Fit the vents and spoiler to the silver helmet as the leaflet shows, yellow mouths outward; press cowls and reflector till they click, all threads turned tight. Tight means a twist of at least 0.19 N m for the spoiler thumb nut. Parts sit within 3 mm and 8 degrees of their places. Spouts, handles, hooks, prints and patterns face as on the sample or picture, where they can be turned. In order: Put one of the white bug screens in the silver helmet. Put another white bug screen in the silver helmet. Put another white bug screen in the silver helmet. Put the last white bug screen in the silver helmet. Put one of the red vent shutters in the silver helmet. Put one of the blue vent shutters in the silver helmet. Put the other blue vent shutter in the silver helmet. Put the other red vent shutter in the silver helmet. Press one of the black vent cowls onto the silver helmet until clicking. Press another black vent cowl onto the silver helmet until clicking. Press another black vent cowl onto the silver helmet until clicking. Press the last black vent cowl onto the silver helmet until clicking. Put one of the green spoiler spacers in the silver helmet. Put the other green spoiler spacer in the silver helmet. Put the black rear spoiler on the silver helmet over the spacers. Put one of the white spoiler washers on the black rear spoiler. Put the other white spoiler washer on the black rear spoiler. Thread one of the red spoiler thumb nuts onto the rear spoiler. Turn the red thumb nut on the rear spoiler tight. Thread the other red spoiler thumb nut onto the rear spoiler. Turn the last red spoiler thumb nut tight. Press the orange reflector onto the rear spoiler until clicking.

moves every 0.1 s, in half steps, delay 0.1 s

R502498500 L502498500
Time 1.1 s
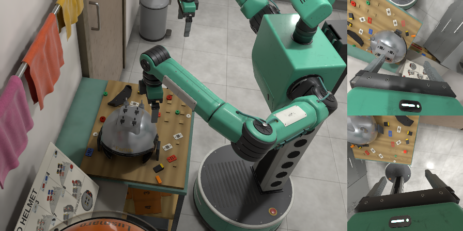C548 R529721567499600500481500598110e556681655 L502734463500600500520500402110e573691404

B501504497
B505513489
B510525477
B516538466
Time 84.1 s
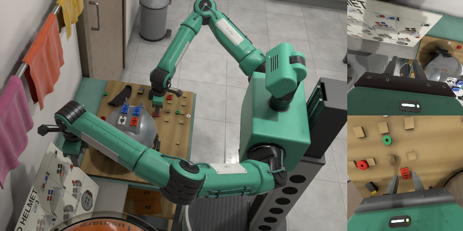C548 R509824539500600500497500400039e555730610 L445759424500600500510500600045e526710379

R500524500
R502516500
R502506500
hold
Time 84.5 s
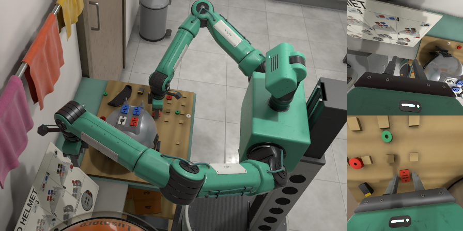C548 R509829539500600500501500400039e554732610 L445759424500600500510500600045e526709379

R502500500
R502500500500500500490
hold
hold
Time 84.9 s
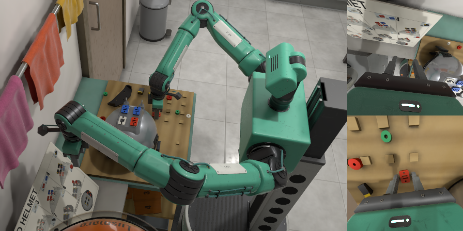C548 R509829539500600500501500400029e554732610 L445759424500600500510500600045e526710379

hold
R502498500500500502494
hold
hold
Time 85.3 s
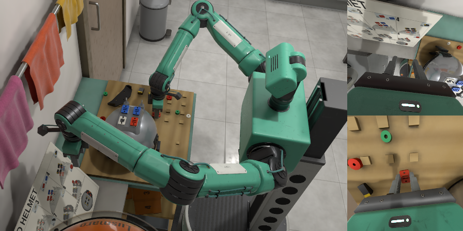C548 R509829539499600500501500400025e554732610 L445759424500600500510500600045e526710379

hold
R502486502500500500497
R500470500500498500500
R498448496500486500500
R496430490500474500500
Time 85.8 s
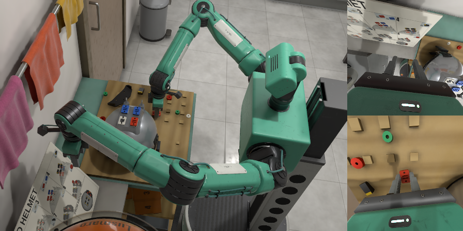C548 R509825539499600500502500400025e555730610 L445759424500600500510500600045e526710379

R491410484500462500500e510462492
R487396476500454500500e506458486
R485392470500450500500e501462482
R483394469500450500500e497466478
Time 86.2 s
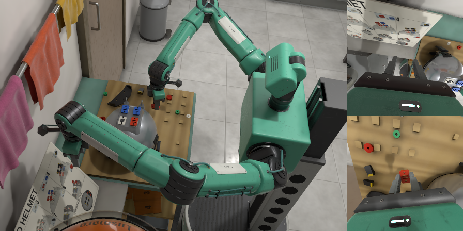C548 R507806535499600500531500405025e557722608 L445759424500600500510500600045e526709379

R479398465500452500500e491468470
R477400457500452500500
R474404449500450500500
R472410443500450500500
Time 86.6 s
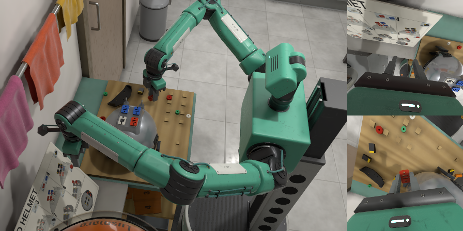C548 R502784527499600500562501422025e555715601 L445759424500600500510500600045e526710379

R468418437500450500500
R464426429500452500500
R459438421500452500500e455486419
R455448417498450500500e455490413
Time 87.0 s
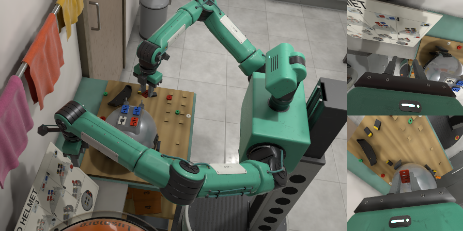C548 R495768513500600500586500449025e547711587 L445759424500600500510500600045e526710379

R453458411498452500500
R451468410500458502500
R451484414500466502500
R453494419500474502500
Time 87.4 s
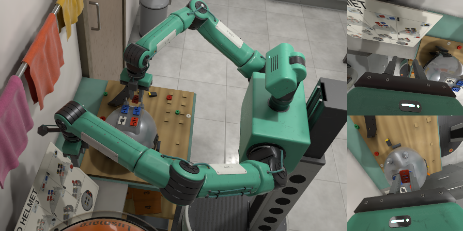C548 R484760494500600501598500479025e538711567 L445760424500600500510500600045e526710379

R462508433498484500500
R472516449498492502500
R483522469500498502500
R491520484
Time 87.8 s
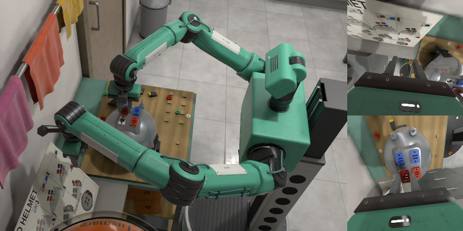C548 R477762480500600500599500490025e533715554 L445760424500600500510500600045e526710379

R498516494
R500512500
R502508502
hold
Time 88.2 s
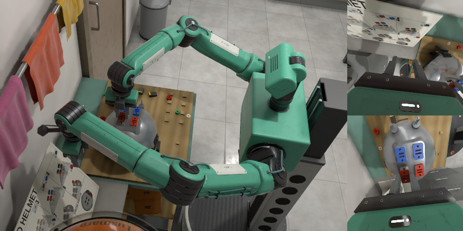C548 R476766479500600500599500490025e532717553 L445759424500600500510500600045e526710379

hold
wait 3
R504498504
hold
hold
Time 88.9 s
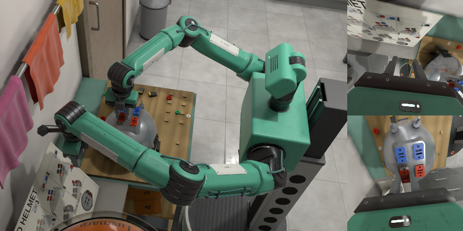C548 R476766479500600500599500490025e532717554 L445760424500600500510500600045e526710379

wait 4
R502500502
R502502500
R502506500
R502506502
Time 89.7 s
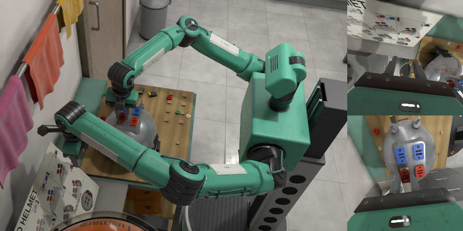C548 R476767479500600500599500490025e532717554 L445759424500600500510500600045e526710379

R502506502
R502504502
R504506502
R504506502
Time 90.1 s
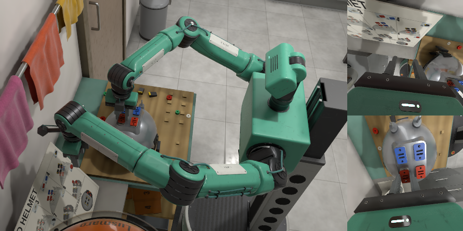C548 R475768479500600500599500490025e532718554 L445759424500600500510500600045e526710379

R502508502
R502508502
R502506502
hold
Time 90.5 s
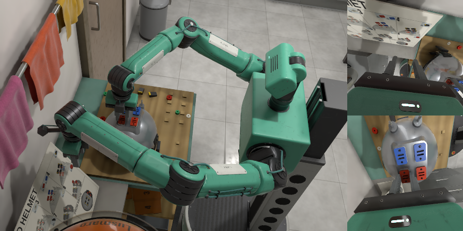C548 R476770479500600500599500490025e531719554 L445760424500600500510500600045e526710379

hold
R504498502498500500508
hold
R502498502
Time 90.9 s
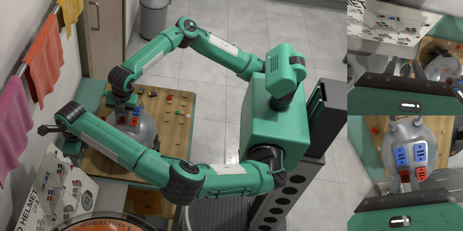C548 R476771479500600500599500490033e531719555 L445760424500600500510500600045e526710379

hold
hold
hold
R502486502
R502472504
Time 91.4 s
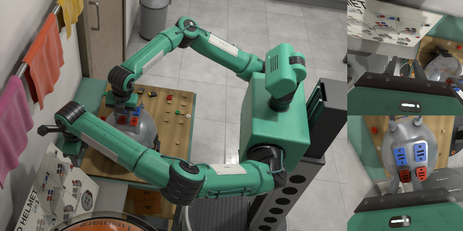C548 R475770479500600500599500490033e532719555 L445760424500600500510500600045e526710379

R505458520498500500500e510482510
R505456542494498500506
R506468574490498500500
R505488598488498500500
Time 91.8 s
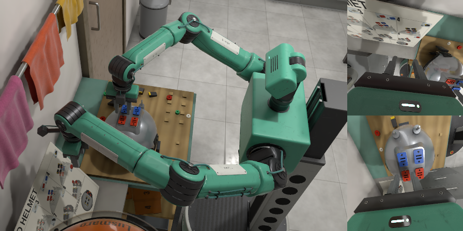C548 R476762487500600496600500490039e535715562 L445759424500600500510500600045e526710379

R506510610486498500500
R507528606486496500500
R507544598486496500500e527538597
R505556590486496500500
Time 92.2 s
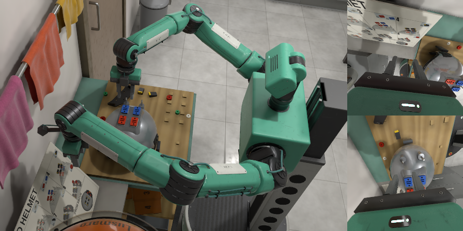C548 R476767509499599486600500493039e540721585 L445759424500600500510500600045e526710379

R505570580486498500500
R504582572488498500500
R502592560488496500500
R502598550488496500500
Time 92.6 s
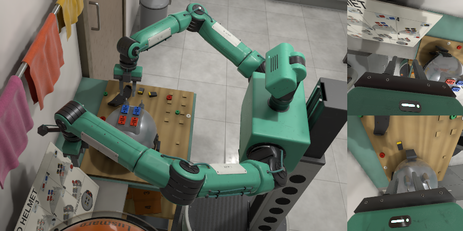C548 R477784524500597476600499495039e546733601 L445759424500600500510500600045e526710379

R501602540486498500500
R499602530486498502500e511560530
R499596520488498502500
R498586512490498502500
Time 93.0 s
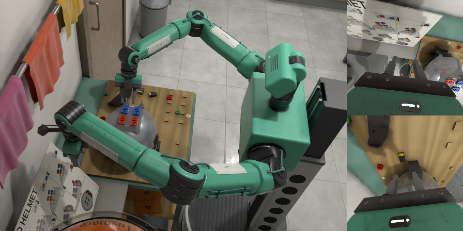C548 R476806531499594467600500497039e549746608 L445759424500600500510500600045e526710379

R500574506492498500500
R500556502494500500500
R500536498
R500522498
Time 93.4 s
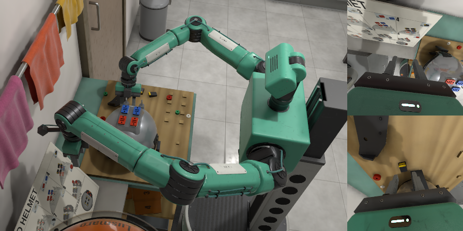C548 R475819531499593463600500498039e549754609 L445759424500600500510500600045e526710379

R502510498
hold
hold
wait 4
R500498498
